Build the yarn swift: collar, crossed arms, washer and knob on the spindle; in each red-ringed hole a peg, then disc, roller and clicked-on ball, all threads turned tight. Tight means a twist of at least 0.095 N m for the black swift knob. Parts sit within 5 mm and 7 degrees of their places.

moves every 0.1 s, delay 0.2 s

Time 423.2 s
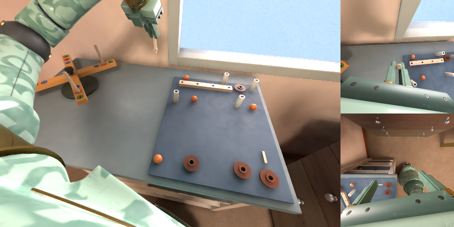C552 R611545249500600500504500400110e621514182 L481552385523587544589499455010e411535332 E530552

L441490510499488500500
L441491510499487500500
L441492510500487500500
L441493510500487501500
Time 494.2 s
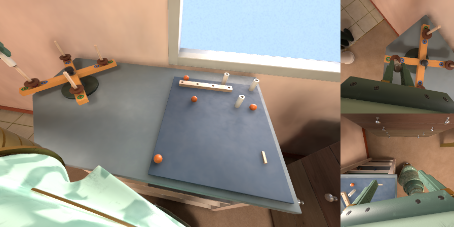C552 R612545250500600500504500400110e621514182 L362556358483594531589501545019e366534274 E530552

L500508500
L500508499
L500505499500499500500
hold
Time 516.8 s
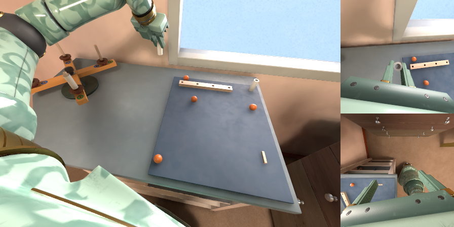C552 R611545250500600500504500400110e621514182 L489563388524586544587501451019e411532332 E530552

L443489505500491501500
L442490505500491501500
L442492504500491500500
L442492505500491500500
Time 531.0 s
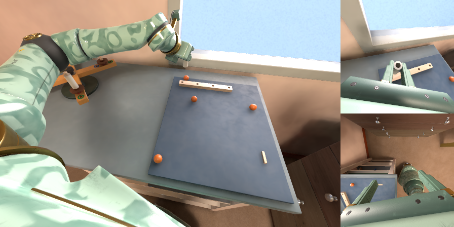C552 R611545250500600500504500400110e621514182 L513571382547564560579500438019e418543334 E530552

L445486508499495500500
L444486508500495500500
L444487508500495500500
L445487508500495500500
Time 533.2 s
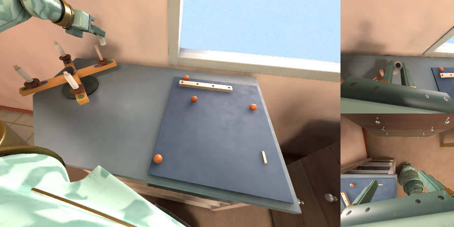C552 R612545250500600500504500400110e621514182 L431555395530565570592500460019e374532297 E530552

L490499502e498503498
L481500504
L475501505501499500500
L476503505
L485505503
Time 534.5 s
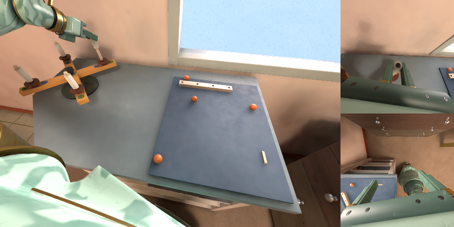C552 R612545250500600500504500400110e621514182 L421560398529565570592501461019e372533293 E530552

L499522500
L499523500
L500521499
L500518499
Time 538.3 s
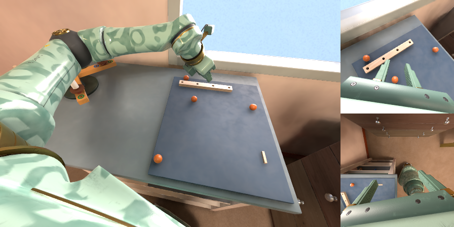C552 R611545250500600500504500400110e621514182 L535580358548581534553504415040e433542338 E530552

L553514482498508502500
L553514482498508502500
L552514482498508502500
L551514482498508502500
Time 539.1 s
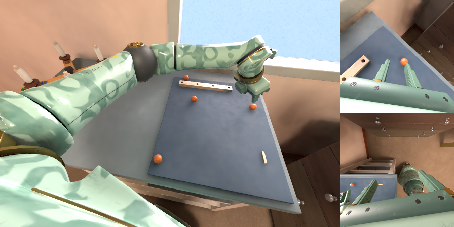C552 R611545250500600500504500400110e621514182 L579592342547586518533501405040e477546330 E530552

L505501499
hold
L499499500500500500500
L500499500
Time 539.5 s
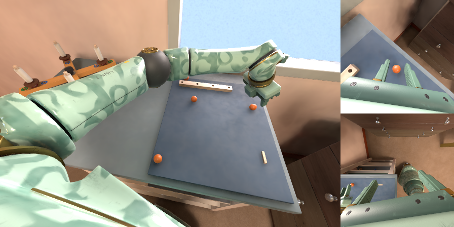C552 R611545250500600500504500400110e621514182 L585594340548586515529501404040e486547325 E530552

hold
hold
hold
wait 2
L499500500
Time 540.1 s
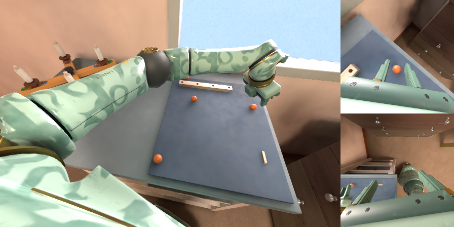C552 R611545250500600500504500400110e621514182 L585594341548587515529501404040e486547325 E530552

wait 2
L500500499
hold
L499501499
L498507497
L497514494
L497518495
L498518498
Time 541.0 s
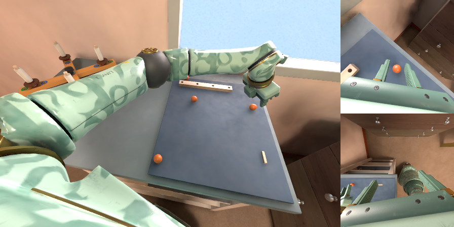C552 R611545250500600500504500400110e621514182 L585595340548587515529501404040e485548325 E530552

L500512500
L500505500
hold
hold
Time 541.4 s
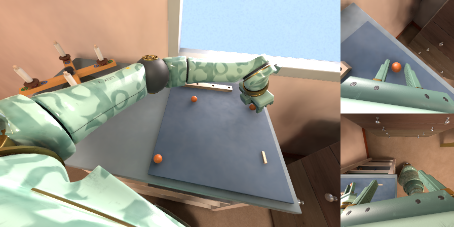C552 R611545249500600500504500400110e621514182 L584602339548587515529501404040e485552325 E530552

L500499500500500500473
hold
L500499499
hold
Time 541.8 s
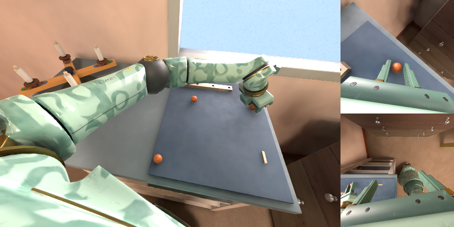C552 R611545250500600500504500400110e621514182 L584602339548587515529501404026e485552325 E530552

hold
hold
L497489501
L491480502500499500500
L474478507500495500500
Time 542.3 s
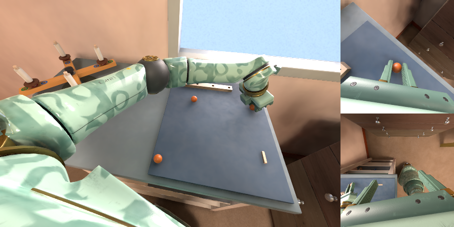C552 R611545250500600500504500400110e621514182 L584602339548587515529501404025e485552325 E530552

L457483512500491500500
L447485516500489500500
L445486516499488501500
L446486515499488501500
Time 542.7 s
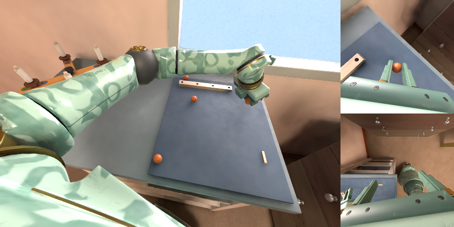C552 R611545250500600500504501400110e621514182 L577595341547586518534501406025e475548331 E530552

L445486515500488501500
L444487516500488501500
L444486516499488501500
L445486516499488500500
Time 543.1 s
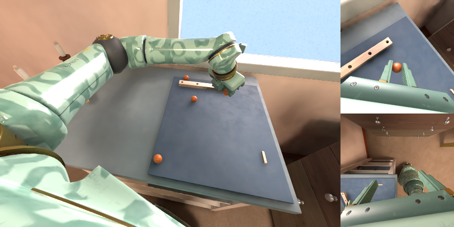C552 R611545250499600500504500400110e621514182 L552589349543586526551501414025e455544337 E530552

L445487516500488500500
L445487516500488501500
L445487516500488501500
L444488515499488501500
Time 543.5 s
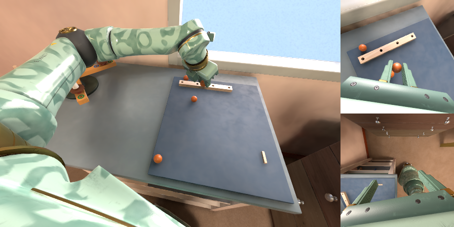C552 R611545250500600500504500400110e621514182 L532584355539586532563500423025e435541338 E530552

L444488515499488500500
L444488516500488500500
L444489516500488501500
L444489516500488501500
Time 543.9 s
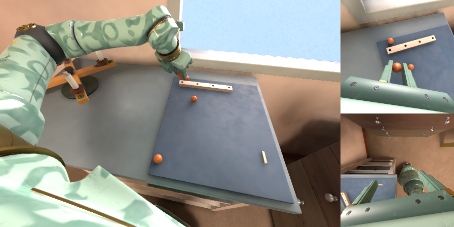C552 R611545250500600500504500400110e621514182 L507578362532586539577500436025e416538334 E530552

L444488515500488500500
L444489515500488500500
L444490515500488500500
L445490515500488500500
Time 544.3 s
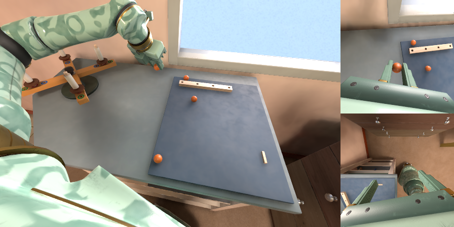C552 R611545250500600500504500400110e621514182 L484573369525586544587500450025e400536326 E530552

L444490515500488500500
L444491515500489501500
L444491515500488501500
L445492515500488500500
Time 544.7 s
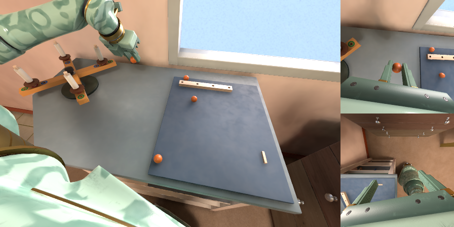C552 R611545250500600500504500400110e621514182 L461569376517586547594500465025e388535315 E530552

L444492515500488500500
L444492515500488500500
L444492515500488500500
L444492515500488500500
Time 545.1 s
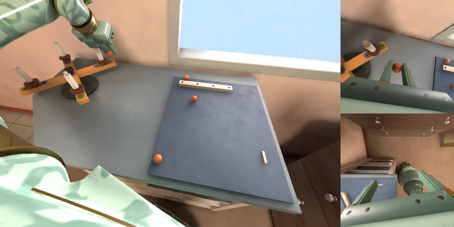C552 R611545250500600500504500400110e621514182 L437566383509587549598500482025e380534306 E530552

L444493514500488501500
L444493514500488501500
L444493514501488501500
L445494514501488500500
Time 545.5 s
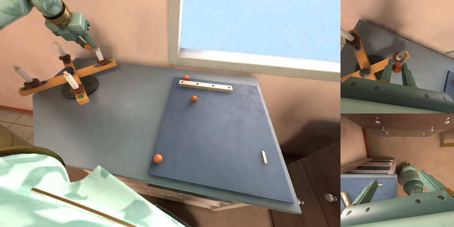C552 R611545250500600500504500400110e621514182 L414563389501587549600500499025e377533301 E530552

L444493515500488500500
L444493515500488501500
L448495514501488501500
L461501510501491501500
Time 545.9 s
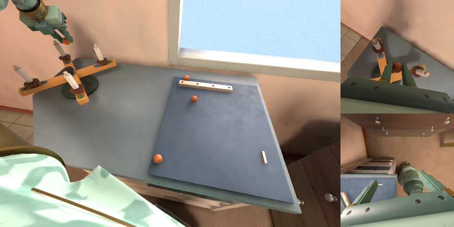C552 R611545250500600501504501400110e621514182 L391561396492587548599500516025e376533301 E530552

L476506506500495501500
L490506503500498501500
L497502501
hold
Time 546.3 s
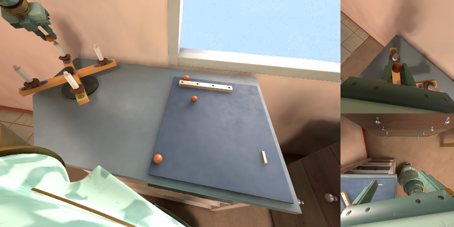C552 R611545250500600500504501400110e621514182 L374561400486587547596500528025e378533304 E530552

hold
L500500500
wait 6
L500498500
hold
hold
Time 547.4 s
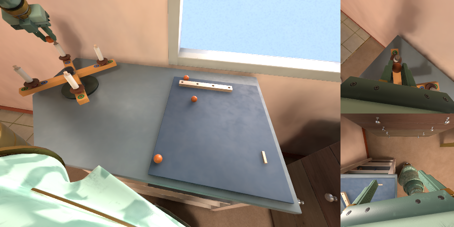C552 R611545250500600500504500400110e621514182 L373562401485587547596501529025e378533304 E530552

hold
L498500507
L495501515
L495504518
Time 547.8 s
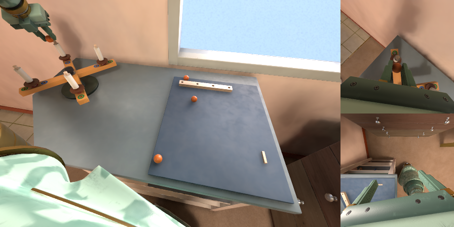C552 R611545250500600500504500400110e621514182 L373561401485587547596501529025e379533304 E530552

L495505516
L497502509
hold
hold
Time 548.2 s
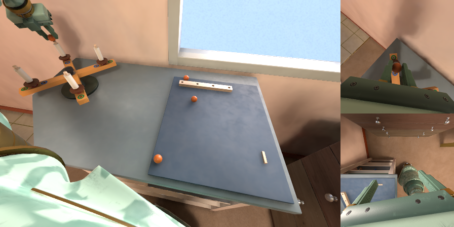C552 R611545249500600500504500400110e621514182 L371563407485587547596501529025e384534311 E530552

hold
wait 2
L500500499
L499501499
hold
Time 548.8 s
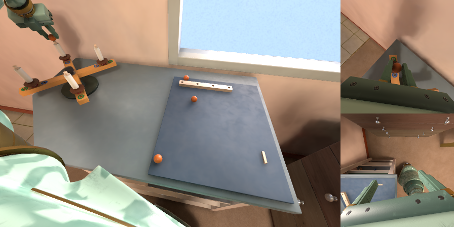C552 R611545250500600500504500400110e621514182 L371563408485587547596501529025e384534312 E530552

L500500500
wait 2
L500501500
L500503500
L499506501499500499500
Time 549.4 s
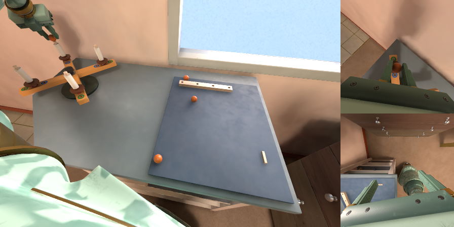C552 R611545250500600500504500400110e621514182 L371563408485587547596501529025e384534312 E530552

L498507502498500498500
L499508502497500498500
L500508501497500498500
L499509500
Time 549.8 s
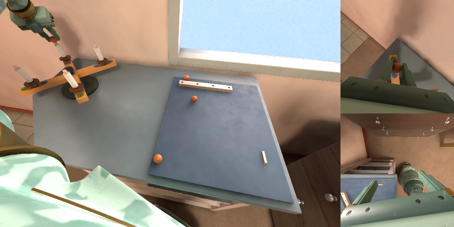C552 R611545250500600500504500400110e621514182 L371565409486588546596500529025e385534313 E530552

L499509500
hold
hold
hold
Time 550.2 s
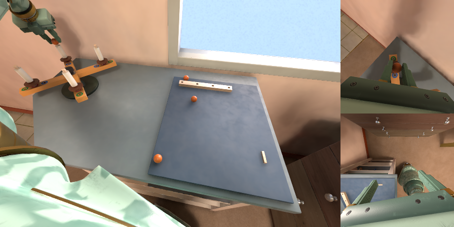C552 R611545250500600501504501400110e621514182 L370568409488589544596499529025e386534314 E530552

L500507501
L499508501
hold
hold
L500504500
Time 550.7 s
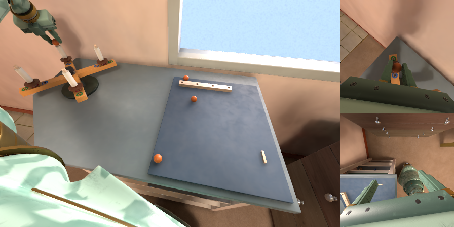C552 R611545250500600501504501400110e621515182 L370568409488589544596499529025e386535314 E530552

hold
hold
L500502499500499501500
L501499498502499502500
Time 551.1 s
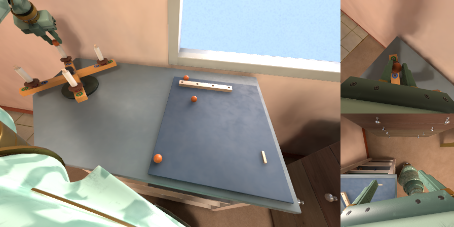C552 R611545250500600501504501400110e621514182 L370569409488589544596499529025e386535314 E530552

L501496498503500502500
L501495498502500502515
L501496498501500501500
hold
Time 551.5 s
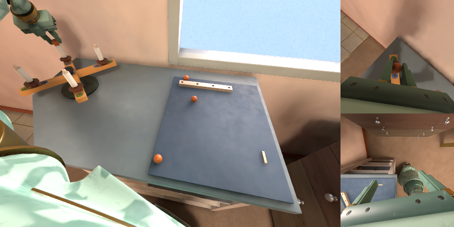C552 R611545250500600500504500400110e621514182 L371568409486588546596500529025e384535312 E530552

hold
L500498500
L501489499
L504479498500501500500
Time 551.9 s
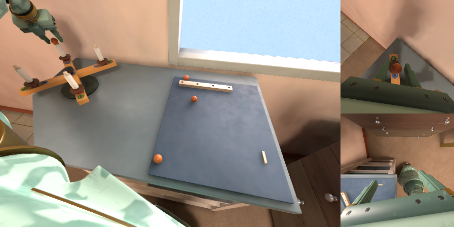C552 R611545250500600500504500400110e621514182 L371567408485587547596501529040e383534311 E530552

L516471494499505500500
L529470490498508501500
L542481486498511501500
L550496483497513501500
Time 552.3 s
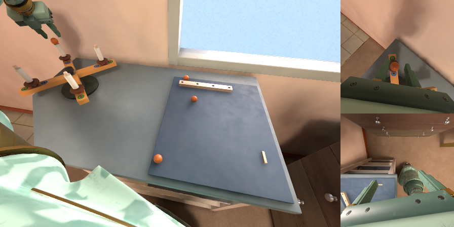C552 R611545250500600500504500400110e621514182 L372561408486587547596501528040e384533311 E530552

L554506481496514501500
L554510481496514501500
L555511481496514501500
L555511480496514501500
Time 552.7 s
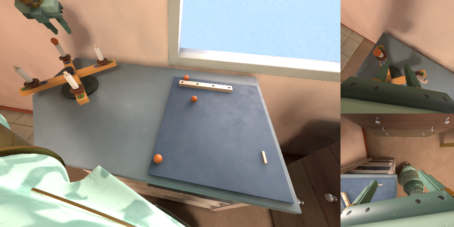C552 R611545250500600500504500400110e621514182 L393556401492589546599504510040e382533309 E530552

L555511480496514501500
L554512481496514501500
L554512481496514501500
L554513481496514501500
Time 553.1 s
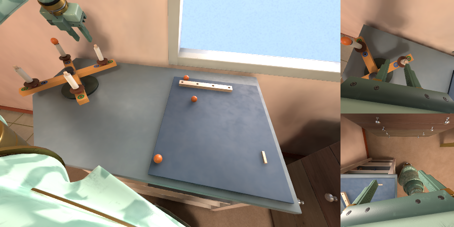C552 R611545250500600500504500400110e621514182 L415560392499591542599506490040e382534309 E530552

L553513481496514501500
L553513481496514501500e514502515
L553514481496514501500e517501517
L552514481496513501500
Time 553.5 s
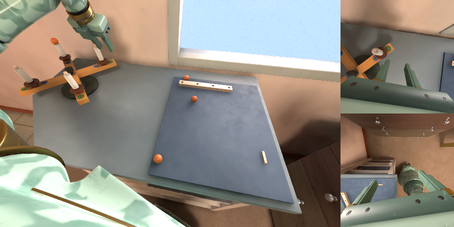C552 R611545250500600500504500400110e621514182 L438565385505593537595507470040e386535313 E530552

L552515481496513501500
L552515481496513501500
L551516481497514501500
L551516481497514501500
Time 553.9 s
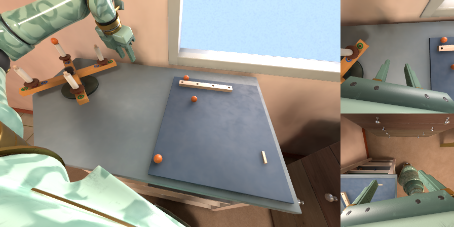C552 R611545250500600500504500400110e621514182 L459571376509595531588507452040e394537321 E530552

L551516481497513501500
L551516481497513501500
L550517481496513501500
L550518481496513501500
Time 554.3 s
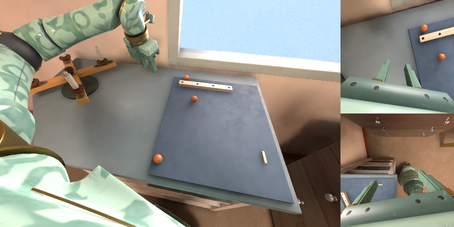C552 R611545250500600500504500400110e621514182 L481578368513596524577506436040e407540329 E530552

L550518482497513501500
L550518482497513500500
L550518481497513500500
L547517482497513501500
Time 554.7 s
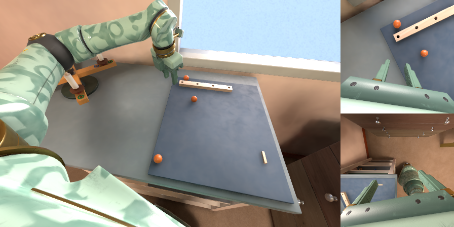C552 R611545250500600500504500400110e621514182 L502586360514598517563504422040e423543336 E530552

L538514486498510501500
L527510490499507500500
L513504495499504499500
L504501497
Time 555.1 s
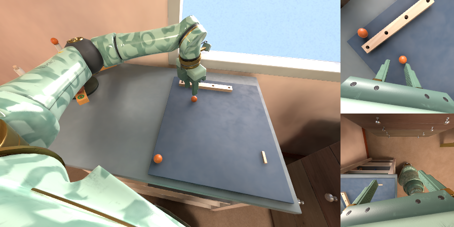C552 R611545250500600500504500400110e621514182 L521593353515598510548501412040e440547338 E530552

hold
L500500500
L500499500
hold
